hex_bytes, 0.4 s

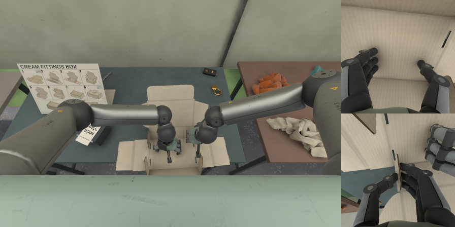R 122 745 287, -5 95 31, -100 -5 0, 0, tips 0 -7 142, 23 9 146, 0 7 145, -23 6 145. L -16 794 235, 1 100 0, -100 1 -6, 90, tips 0 54 145, 23 -53 147, 0 -54 147, -23 -55 147. Base. Head 0 60. Camera 1614, 0 87 50, 100 0 0

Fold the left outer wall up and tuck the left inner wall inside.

8FE80F86C7F475B8F8FF180080080080080D8058008008008007F07F38008008008008008004B7800800800800800800800800800800816802800800800800800
